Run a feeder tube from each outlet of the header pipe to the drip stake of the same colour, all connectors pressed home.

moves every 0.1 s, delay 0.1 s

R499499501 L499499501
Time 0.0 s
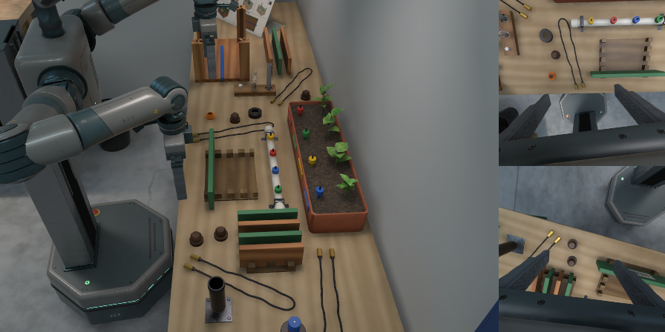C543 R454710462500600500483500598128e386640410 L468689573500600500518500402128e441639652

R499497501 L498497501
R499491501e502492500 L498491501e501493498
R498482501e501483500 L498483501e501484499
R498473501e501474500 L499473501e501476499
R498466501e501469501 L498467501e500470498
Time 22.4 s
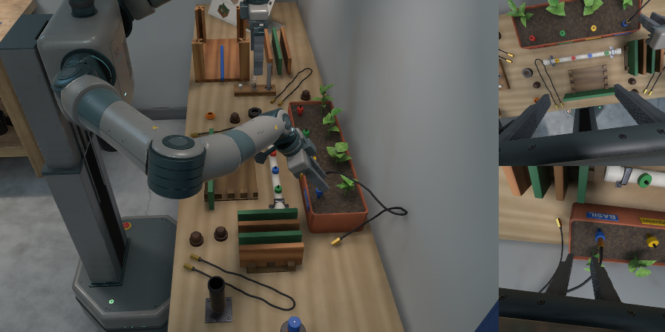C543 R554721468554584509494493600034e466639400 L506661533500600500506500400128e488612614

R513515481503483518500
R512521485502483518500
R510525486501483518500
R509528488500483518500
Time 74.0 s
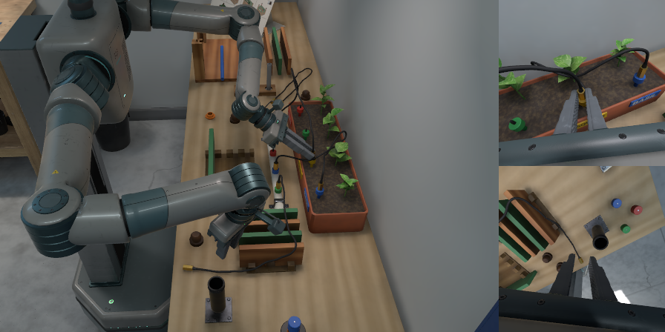C543 R487715408481597516436500423028e418649376 L551735516579559483479500402015e495666607

hold
hold
L498508501
L498504500
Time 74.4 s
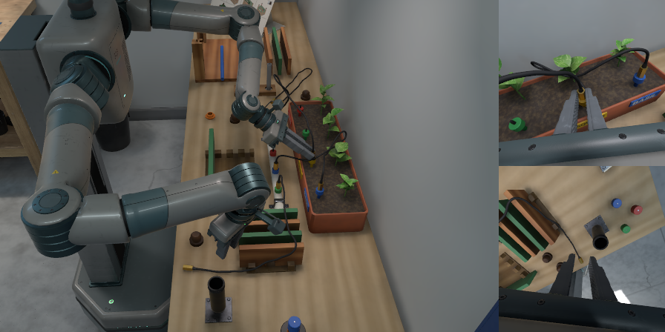C543 R487715408481597516436500423028e418649376 L551735516579559483479500402015e495666607

L499501500
L499498500
L499497500
hold
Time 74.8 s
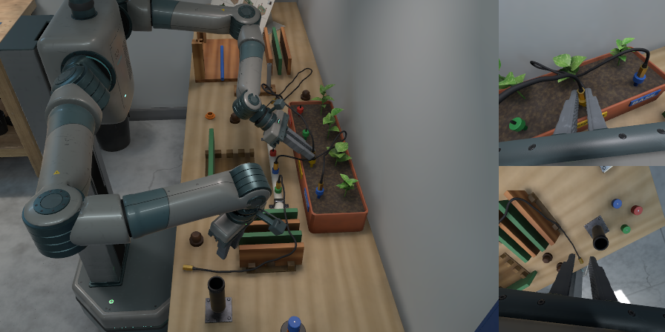C543 R487715408480597516436500423028e418649376 L551735516578561484479500402015e496665607

hold
L499497500500500499513
hold
hold
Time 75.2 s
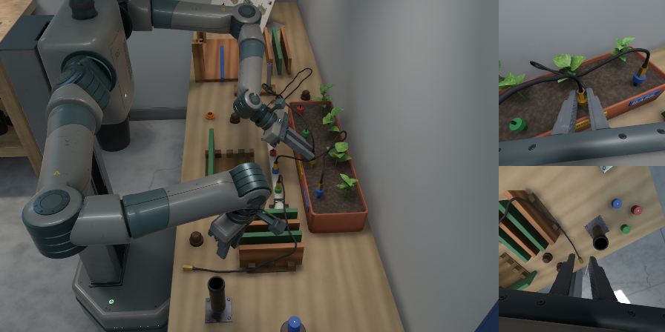C543 R487715408480597516436500423028e417649376 L551735515578561484479500402028e496665607

hold
hold
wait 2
L493495503
L487489504
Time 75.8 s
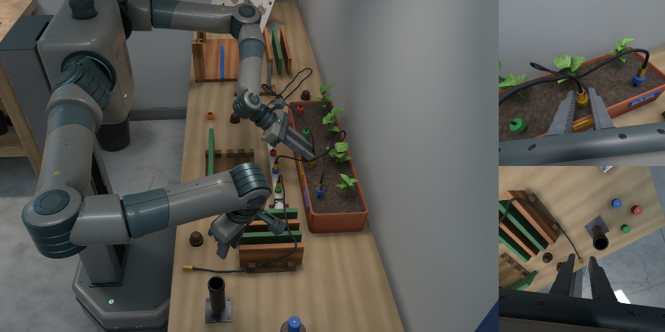C543 R487715408480597516436500423028e417649376 L551735515578561484479500402028e496665606

L479479506500500501500
L474470508500498502500
L472459509500497505500
L472450510501495508500
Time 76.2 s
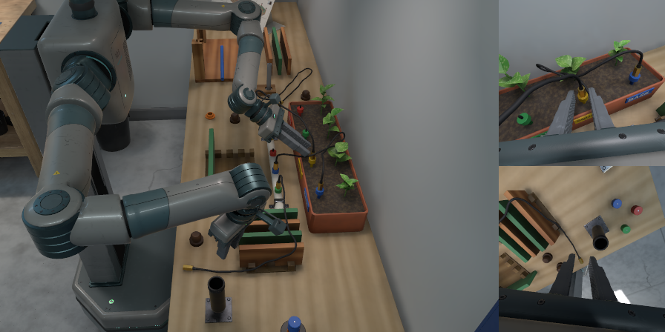C543 R487715408480597516436500423028e417649376 L546730517577561484480500402028e496661608

L477442512502492511500
L482438515502490514500
L486442523502488516500
L487450532502486517500
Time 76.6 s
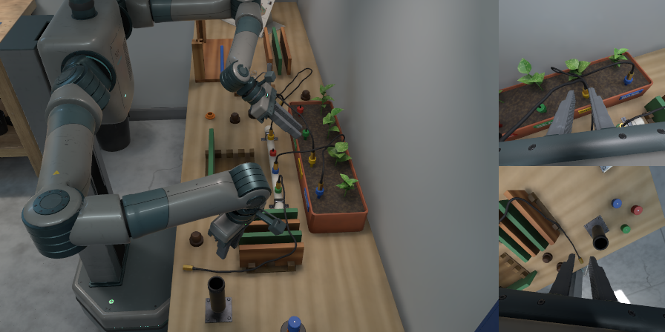C543 R487715408480597516436500423028e417649376 L539713520572569490487499401028e496648610

L488462545501485517500
R498499503 L489473555500483518500
R492500507501498501500 L489482563499482518500
R483502513502494502500 L489487567498481518500
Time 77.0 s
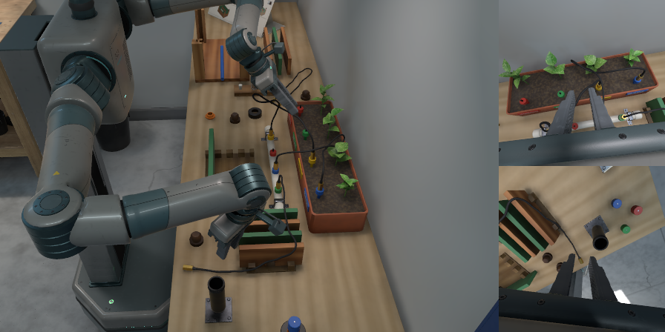C543 R487715408480597516436500423028e417649376 L535700532558581501503500400028e494637616

R472506521503490504500 L489489569497481518500
R462512528504485506500 L489489569496481518500
R456520533504482508500 L489490569496481518500
R454529535505479509500e503500501 L489491569495481517500
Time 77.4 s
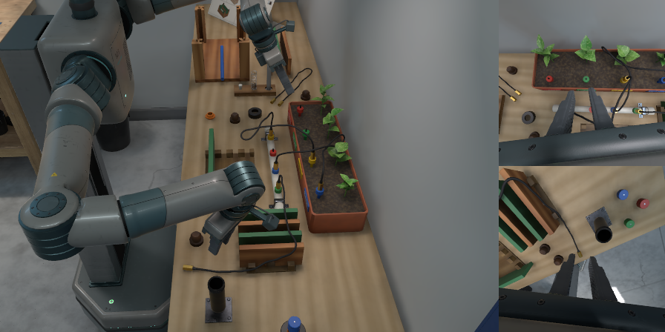C543 R480717413476595517443500418028e415650375 L532696554540591509524499403028e490634632

R456540533505478509500 L489493569494481517500
R460549530505478510500 L489495569493481516500
R466556525504479509500 L488498570492481516500
R472559521503481509500 L488501569491481516500
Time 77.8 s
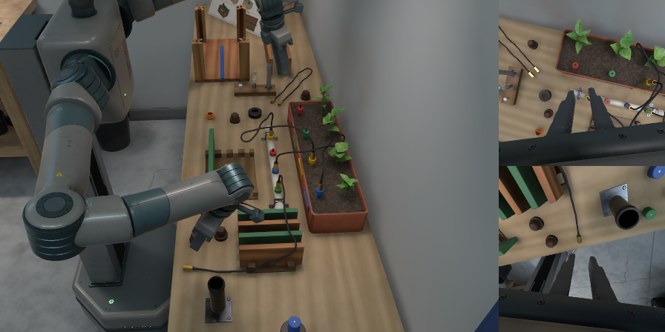C543 R466729423462592514464500407028e417651376 L529693575520598509544499410028e484635648

R478556516502485507500 L489502570490481515500
R483551512501488505500 L489503570490481515500
R489541508501493503500 L489502569489481514500
R493530504 L489502568489481513500
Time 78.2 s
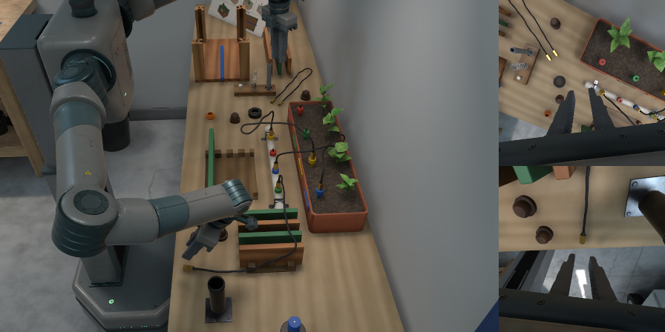C543 R458747429452587508483499402028e428653378 L526694598502600500562499421028e474639665

R497518502 L490502564489482512500
R498508501500499499500 L491501558489484510500
L493501547491487508500
L495501536493490506500
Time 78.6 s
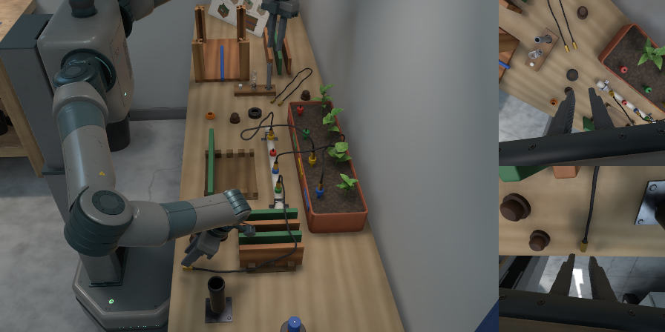C543 R457755430450587507486500401028e432655380 L522695620488598485578500437028e461645680

L497500522
L498500511498497502500
hold
hold
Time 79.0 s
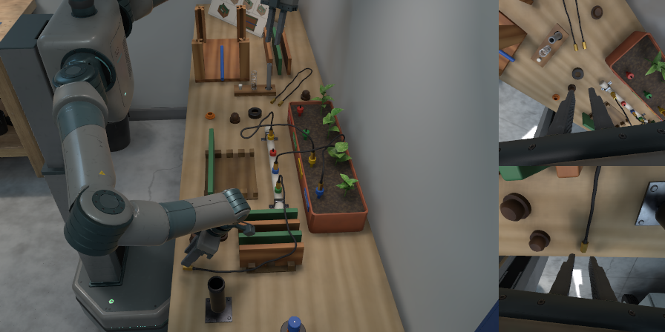C543 R457755430451587507487500401028e432655380 L522695628485597478582500443028e458646682

hold
hold
R499504500
R499510500500501500500
R499516499e506510503
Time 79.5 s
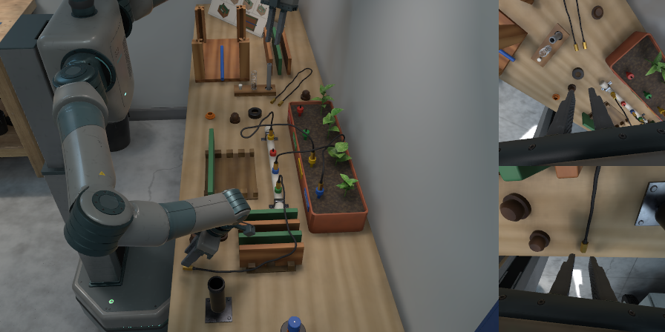C543 R457756430451587507486500401028e432655380 L522695628485597479582500443028e458646682

R500519499e507511503
R499520499
R499518500
R499514500
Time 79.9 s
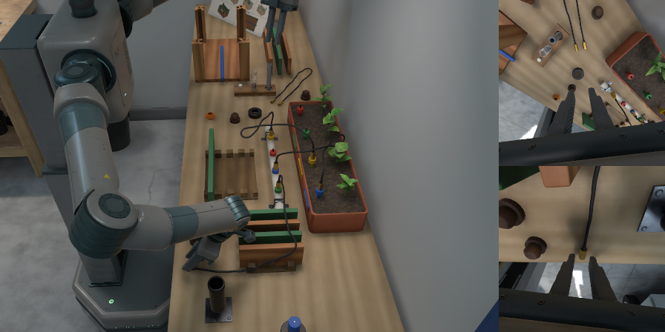C543 R457761429451587507486500401028e434657380 L522695628485597479582500443028e458646682

R500510500
R500506500
R499503501
hold
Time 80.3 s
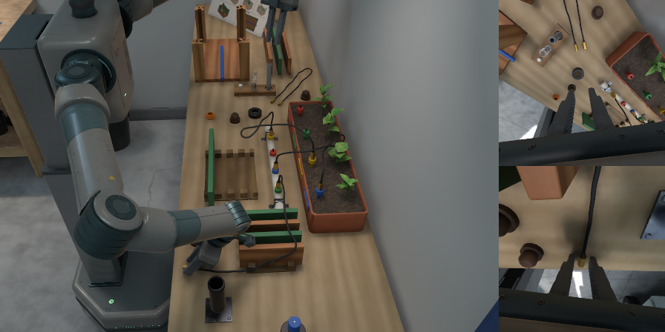C543 R457765429451587507486500401028e435659381 L522695628485597479582500443028e458646682

R499499501500500500472
hold
hold
hold
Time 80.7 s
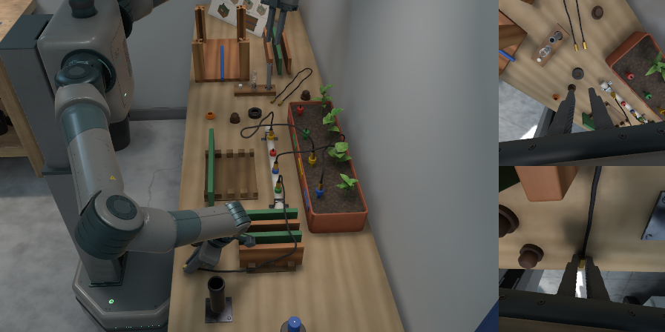C543 R457766429451587507486500401014e435659381 L522695628485597479582500443028e458646682

R499500500
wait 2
R499494500
R500487501
R503475503500500498500
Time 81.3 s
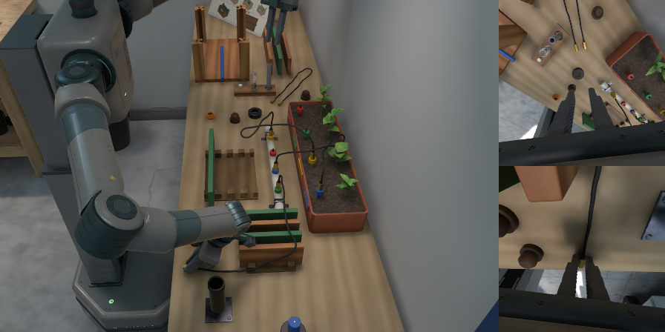C543 R457766429451587507486500401014e435659381 L522695628485597479582500443028e458646682

R508466506499500496500
R515456511499500493500
R522450515499500490500
R530445520498500487500
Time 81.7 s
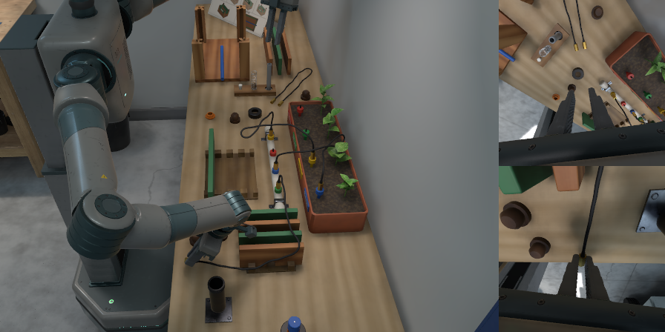C543 R460754431455589506486500401013e431655379 L522695627485597479582500443028e458646682

R535444523498500485500
R538443525498500484500e509482504
R538442526498500483500e512480505
R539442526498500483500
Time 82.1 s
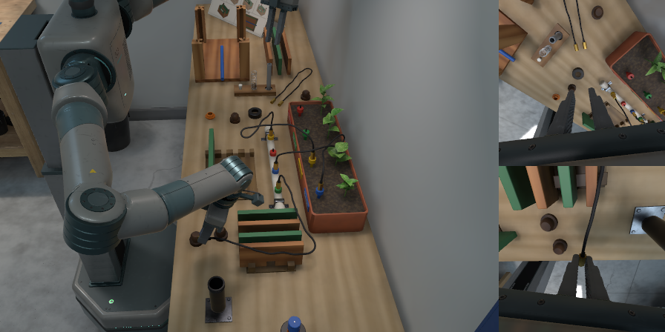C543 R470739438468595505486500401013e431652379 L522695628485597479582500443028e458646682

R539442525498500483500
R539442525498500483500
R539442526498500483500
R539444528497500483500
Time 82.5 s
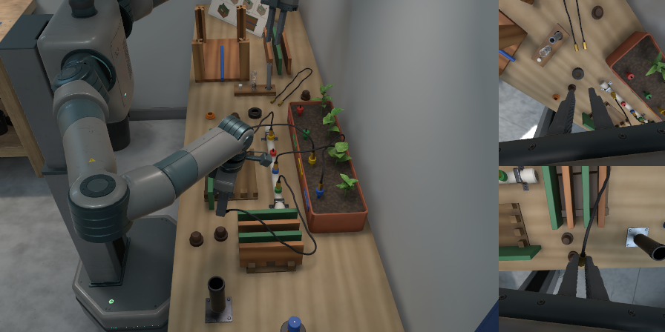C543 R483721446487599502486500401013e435645381 L522695628485597479582500443028e458646682

R540449531497500482500
R541458536498500482500e534474521
R542468541498499482500
R543479548498499482500
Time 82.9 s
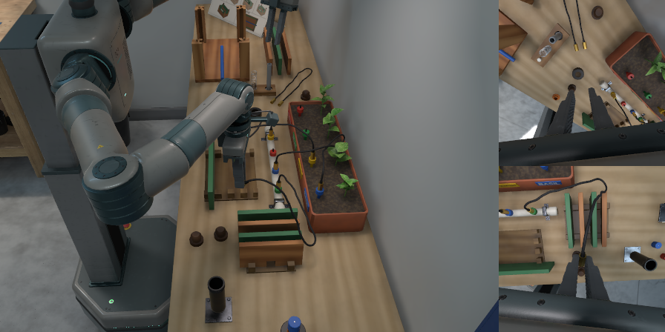C543 R496704455506600499486500401013e444638386 L522695628485597479582500443028e458646682

R544488554498500482500
R545495558498500482500
R545498560498500482500e554488545
R545499560498499482500e553491549
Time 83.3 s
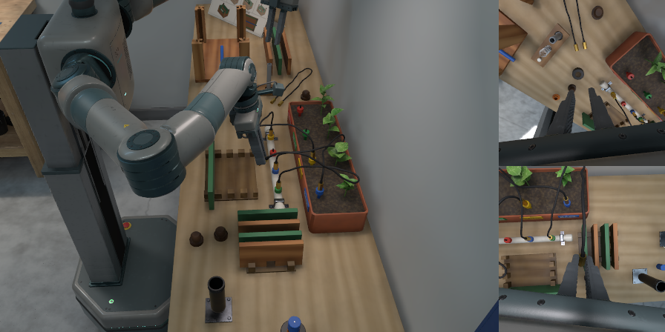C543 R513699473527596496486500401013e463631400 L522695628485597479582500443028e458646682

R545499560498499482500e551492552
R545499560498499482500e549496555
R544499560499500481500e546498558
R542501560499500482500
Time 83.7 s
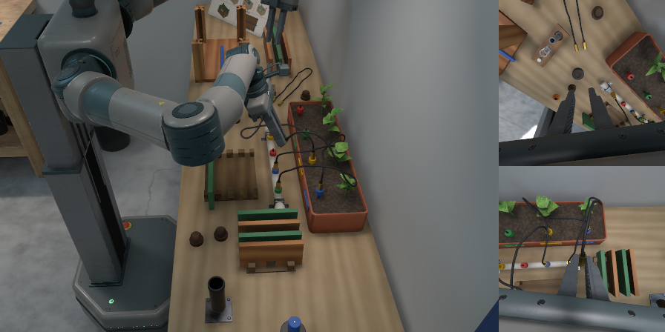C543 R526699490543590494486500401013e476629413 L522695628485597479582500443028e458646682

R540504559498499482500
R535509559498499482500
R529516558498499482500e535517564
R522523558498500482500
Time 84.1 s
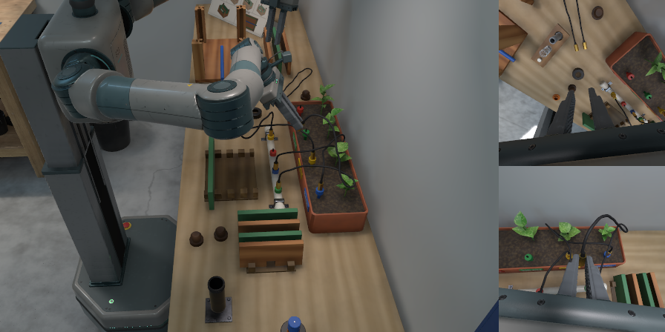C543 R539700510559580492487500401013e489630432 L522695628485597479582500443028e458646683

R517529557498499483500
R513533557498499483500
R511535556498499483500e521539570
R509536554498500484500e516540569
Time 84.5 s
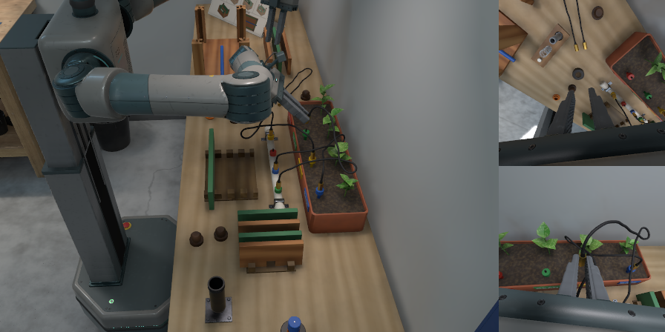C543 R546709529573567491487500401013e499638454 L522695628485597479582500443028e458646683

R508536550499500485500e511540565
R506535541499499488500e506538554 Le502500498
R505532531499499490500e502534542
R502527519e500527529
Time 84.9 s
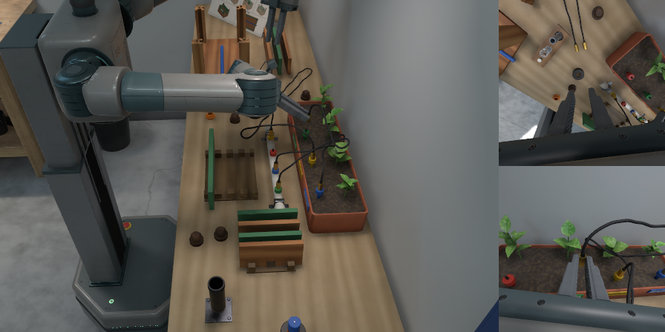C543 R549720546583554489487500401013e503650475 L522695628485597479582500443028e458646683

R501520509500500496500
R499512503
R499506500
hold
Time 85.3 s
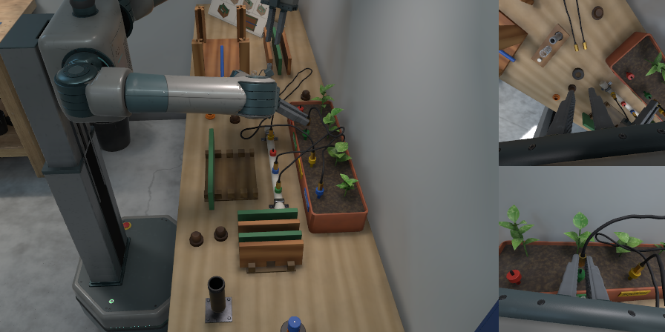C543 R550728551586549489488501401013e503658482 L522695628485597479582500443028e458645683

hold
hold
hold
hold
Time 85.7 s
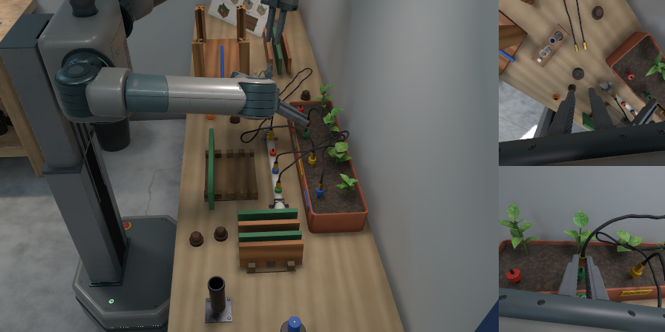C543 R550729551586549490488501401013e503658483 L522695628485597478582500443028e458645683

hold
R499499497
R499499496
hold
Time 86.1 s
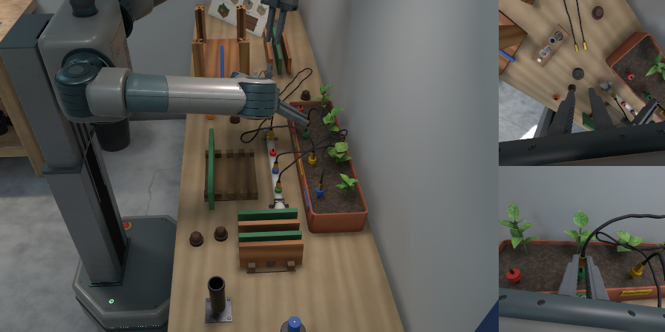C543 R550729551586549489488501401013e503658483 L522695628485597478582500443028e458645683

hold
hold
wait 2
R498501499
R497503499499500500500
